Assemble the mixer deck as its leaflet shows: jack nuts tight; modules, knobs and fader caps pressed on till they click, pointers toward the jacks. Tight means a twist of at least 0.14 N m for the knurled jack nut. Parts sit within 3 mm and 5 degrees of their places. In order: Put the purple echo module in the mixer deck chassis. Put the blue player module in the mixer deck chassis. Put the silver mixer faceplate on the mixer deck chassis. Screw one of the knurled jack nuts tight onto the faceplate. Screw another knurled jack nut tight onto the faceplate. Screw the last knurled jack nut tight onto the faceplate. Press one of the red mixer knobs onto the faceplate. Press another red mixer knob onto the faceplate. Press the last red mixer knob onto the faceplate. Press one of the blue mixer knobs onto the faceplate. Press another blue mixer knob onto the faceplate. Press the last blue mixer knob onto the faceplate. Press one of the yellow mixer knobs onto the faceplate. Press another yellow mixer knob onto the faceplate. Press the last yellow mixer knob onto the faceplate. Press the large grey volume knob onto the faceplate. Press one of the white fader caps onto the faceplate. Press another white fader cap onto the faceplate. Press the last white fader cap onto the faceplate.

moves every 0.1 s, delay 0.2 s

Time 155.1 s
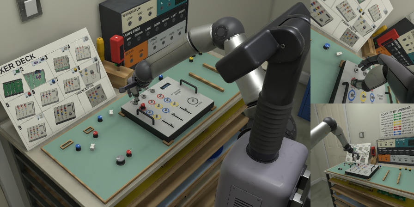C540 R472719516500600500456500590035t513515604i520563605m505564605r492534553e542632478

R463503474500448501500r500500501e507539526
R463505475500448501500e503550527
R464506475500448501500e496558524
R464509476499448501500
R466513477499448501500
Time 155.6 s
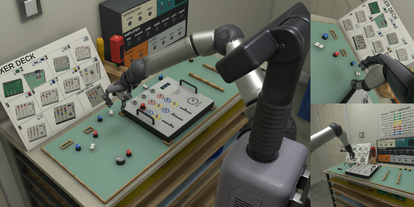C540 R457720506501600500408501538036t513515604i520563605m505564605r492533555e544644486

R467518477499448501500
R471523479499452501500
R477528482500459501500
R484528486500470501500
R491525491500482501500
